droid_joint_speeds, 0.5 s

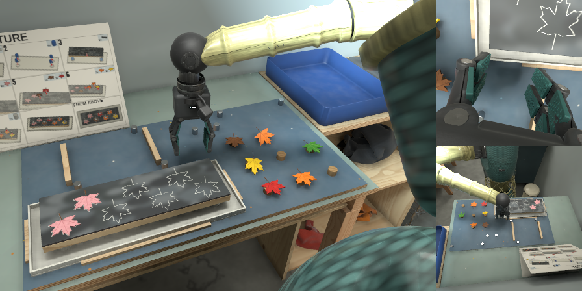R joints 120 32 65 107 116 76 -100, 682 -50 88, -6 2 -100, 26 97 0, 65. Torso joints 483. Camera 26 230 649, 69 -37 -62, -44 -89 4

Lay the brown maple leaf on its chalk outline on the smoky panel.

[0.08, 0.34, -0.16, 0.08, -0.27, -0.03, -0.02, 0.42, -0.001]
